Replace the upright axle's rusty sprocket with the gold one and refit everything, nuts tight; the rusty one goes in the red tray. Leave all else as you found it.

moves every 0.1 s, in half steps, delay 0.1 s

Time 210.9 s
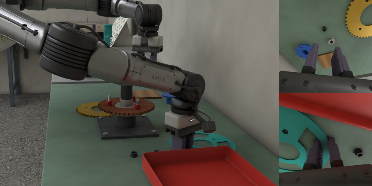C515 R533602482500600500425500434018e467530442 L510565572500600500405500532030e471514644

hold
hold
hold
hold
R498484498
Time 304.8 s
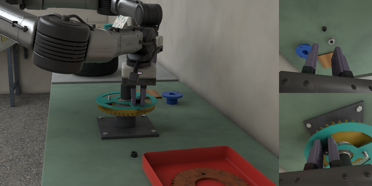C515 R502578512501600507401500514014e463527437 L510565572500600500405500531030e471512644

R498500500500522500500
hold
hold
hold
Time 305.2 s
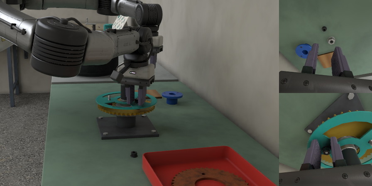C515 R502578512503600506405500533023e463527437 L510565572500600500405500531030e471512644

R500498500500490500500
R504500500500452500500e504490502
R510500499500412500500
R512500501500394500500
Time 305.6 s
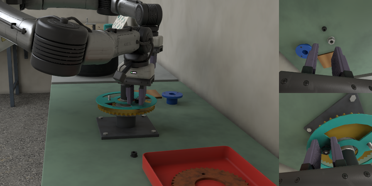C515 R502578512501600507400500508023e464525437 L510565572500600500405500531030e471512644

R510500503500390500500
R509500505500390500500e516488518
R509500507500390500500e516488518
R507500509500390500500e516490520
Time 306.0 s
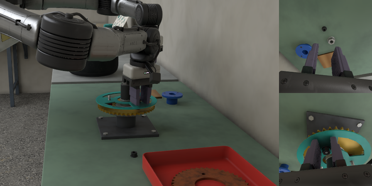C515 R505578513495600505427500431023e467523440 L510565572500600500405500531030e471512644

R505500510500390500500e516488520
R503500512500390500500
R501500510500398500484
R499500506500436500500
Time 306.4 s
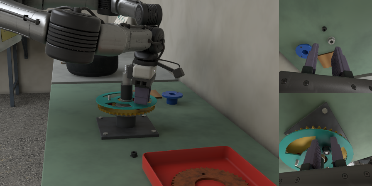C515 R506578515493600500501500400023e470522444 L510565572500600500405500531030e471512644

hold
R500500500500498500500
hold
hold
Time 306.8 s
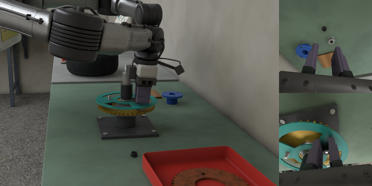C515 R505578515493600499520500402015e470522445 L510565572500600500405500531030e471512644

hold
hold
R500500496500546500500
R499500490500592500500
R497500488500608500500
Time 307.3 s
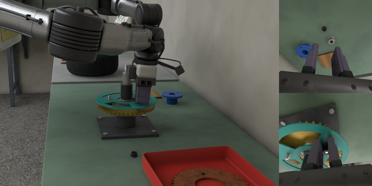C515 R505578515493600500495500400014e469523443 L510565572500600500405500531030e471512644

R495500488500610500500e486502479
R493500491500610500500
R491500493500610500500
R491500495500608500500
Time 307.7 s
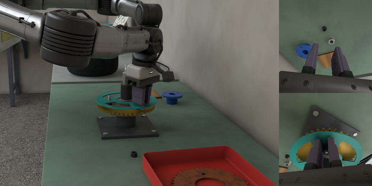C515 R504578513495600506423500436014e466524439 L510565572500600500405500531030e471512644

R489500495500610500500
R488500497500610500500e491502489
R490500499500602500510
R492500501500564500509
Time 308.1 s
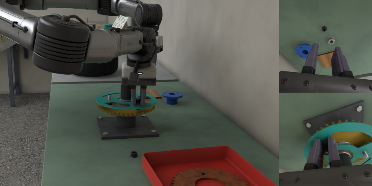C515 R502578512501600507401500514014e464526437 L510565572500600500405500531030e471512644

hold
hold
R502500500500492500500
R506500499500454500500
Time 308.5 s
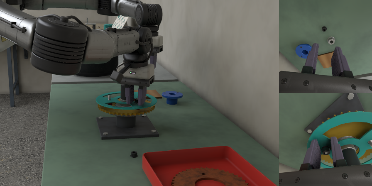C515 R502578512502600507405500531023e463526436 L510565572500600500405500531030e471512644

R510500499500412500500
R510498501500394500500
R510498503500390500500
R511500505500390500500e516488518
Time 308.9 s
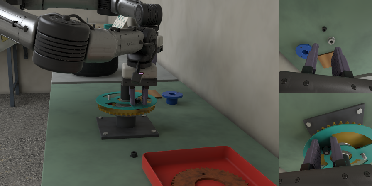C515 R503578512498600507405500468023e465525438 L510565572500600500405500531030e471512644

R509502507500390500500e516486518
R507500509500390500500
R505500510500390500500
R503500510500390498500
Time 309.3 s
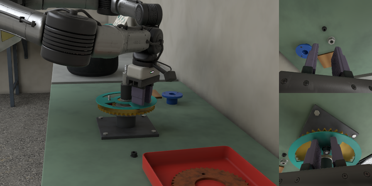C515 R505578514493600503461500408023e468523443 L510565572500600500405500531030e471512644

R501500510500398498484
R499500506500436500500
hold
R500500500
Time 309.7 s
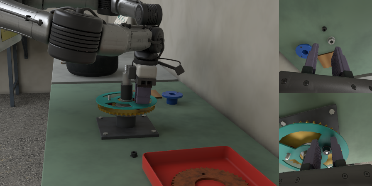C515 R505578515493600499520500402023e470522445 L510565572500600500405500531030e471512644

hold
hold
R500500500500508500500
R500500496500546500500e497496494
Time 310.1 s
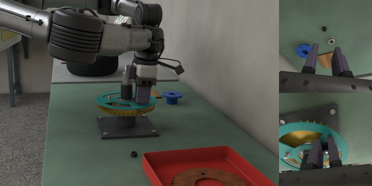C515 R505578515493600499519500402014e470522445 L510565572500600500405500531030e471512644

R499500492500588500500
R497500490500606500500
R497500488500610500500
R493500491500610500500
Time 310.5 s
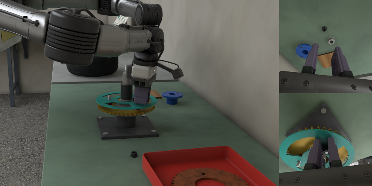C515 R505578514494600503455500410014e467524441 L510565572500600500405500531030e471512644

R491500493500610500500e486502481
R491500495500610500500
R489500495500610500500
R488500497500608500500
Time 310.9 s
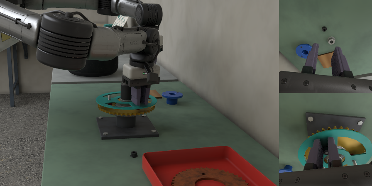C515 R503578512498600507404500474014e464525437 L510565572500600500405500531030e471512644

R490500499500600500510
R492500501500564500509
hold
hold
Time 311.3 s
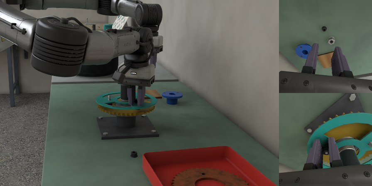C515 R501578512503600506405500532024e463527437 L510565572500600500405500531030e471512644

R502498500500492500500e502492500
R506500499500454500500e504490502
R510500499500412500500
R510500501500394502500 L500500500
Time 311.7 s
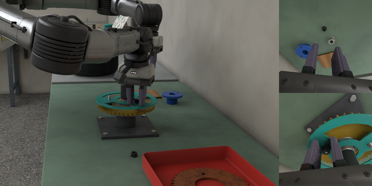C515 R502578512501600507400500508023e464525437 L510565572500600500405500531030e471512644

R510500503500392500500
R511500505500390500500e514488515
R509500507500390500500e516488518
R507500509500390500500e516490520
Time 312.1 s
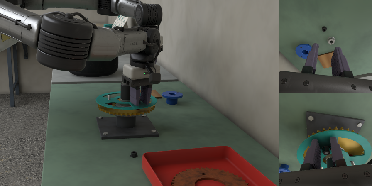C515 R505578513495600505427500432023e467523440 L510565572500600500405500531030e471512644

R503500510500390500500e514490517
R503500510500390500500e514490519
R501500510500398500484
R501498508500436500500
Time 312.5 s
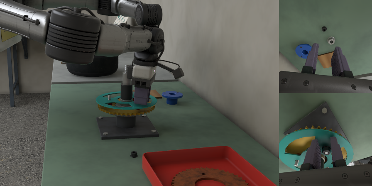C515 R506578515492600500501500400023e470521444 L510565572500600500405500531030e471512644

R500500502500478500500
hold
hold
hold
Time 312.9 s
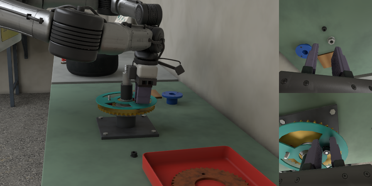C515 R506578515493600499520500402015e470521445 L510565572500600500405500531030e471512644

hold
hold
R500500496500546500500
R499500490500592500500
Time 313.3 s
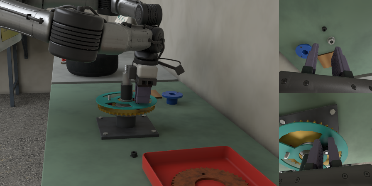C515 R506578515492600500505500400014e470522444 L510565572500600500405500531030e471512644

R497500488500608500500
R495500488500610500500e486502479
R493500491500610500500
R491500493500608500500
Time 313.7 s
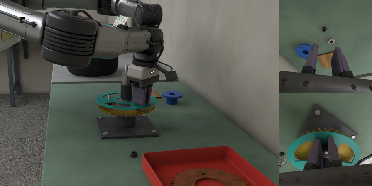C515 R505578513495600505430500429014e467523440 L510565572500600500405500531030e471512644

R489500495500608500500
R489500495500610500500
R488500499500610500500e491504489
R488500501500602500510e493502491
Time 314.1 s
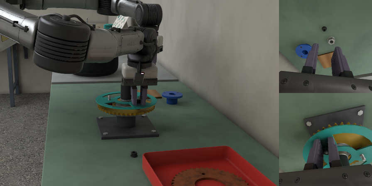C515 R503578512501600507400500504014e464525437 L510565572500600500405500531030e471512644

R492500501500564500509
hold
hold
R502500500500492500500
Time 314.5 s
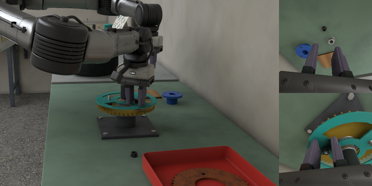C515 R501578512503600506405500532024e463526436 L510565572500600500405500531030e471512644

R506500499500454500500
R510500499500412500500
R510500501500392500500
R510500503500390500500
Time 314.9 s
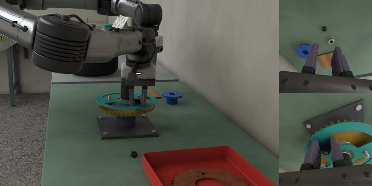C515 R503578512499600507403500478023e464525438 L510565572500600500405500531030e471512644

R511500505500390500500e516484516
R509500507500390500500
R507498509500390500500
R505500510500390500500
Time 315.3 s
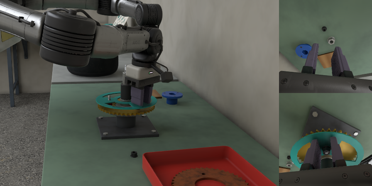C515 R505578513494600504452500413023e468523441 L510565572500600500405500531030e471512644

R503500512500390500500
R501500510500398500484
R499500506500436500500
hold
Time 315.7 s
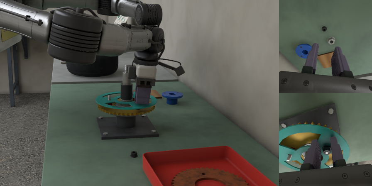C515 R505578515492600499518500402023e470522445 L510565572500600500405500531030e471512644

R500500500
R500500500500500498500
hold
R502500500500508500500
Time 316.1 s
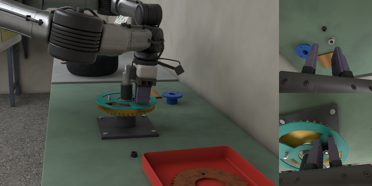C515 R505578515493600499520500402014e470522445 L510565572500600500405500531030e471512644

R502500496500548500500e497494494
R501500492500588500500
R499500490500606500500
R497500488500610500500
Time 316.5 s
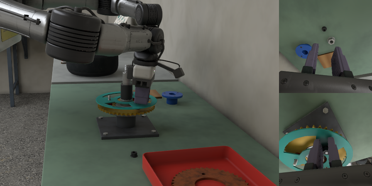C515 R505578514493600502465500406014e468523442 L510565572500600500405500531030e471512644

R495500490500610500500
R493500491500610500500e486504481
R491500493500610500500e488502485
R489500495500608500500
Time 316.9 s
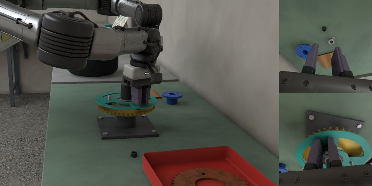C515 R504578512497600507407500464014e465524438 L510565572500600500405500531030e471512644

R490500497500608500500
R490500499500602500510
R492500499500564500509
R496500498500522500500
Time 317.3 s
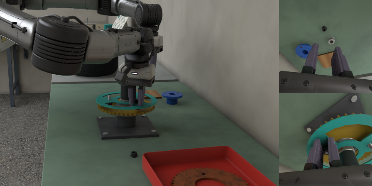C515 R502578512502600507405500531014e463526437 L510565572500600500405500531030e471512644

hold
hold
hold
R502500502500492500500
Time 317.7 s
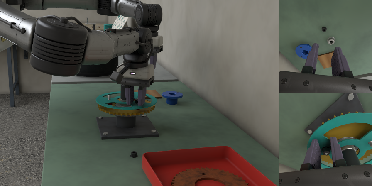C515 R501578512502600507405500532023e463526436 L510565572500600500405500531030e471512644

R506500501500454500500
R510500499500412500500e509486507
R510500501500394500500
R510498503500390500500
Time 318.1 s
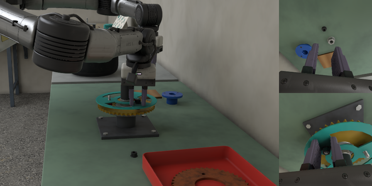C515 R503578512498600507403500478023e465524438 L510565572500600500405500531030e471512644

R509500505500390500500
R509500507500390500500
R507500509500390500500e516486518
R505500510500390500500
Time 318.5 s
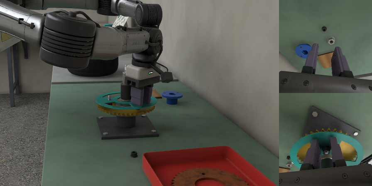C515 R505578513493600503451500413023e468523441 L510565572500600500405500531030e471512644

R503500510500390500500
R501500510500398500484
R501498508500436500500
R500500502
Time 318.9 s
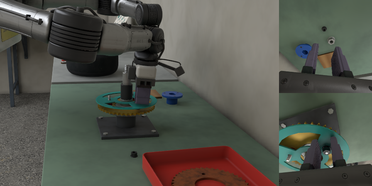C515 R506578516493600498518500402023e470522445 L510565572500600500405500531030e471512644

hold
hold
hold
hold
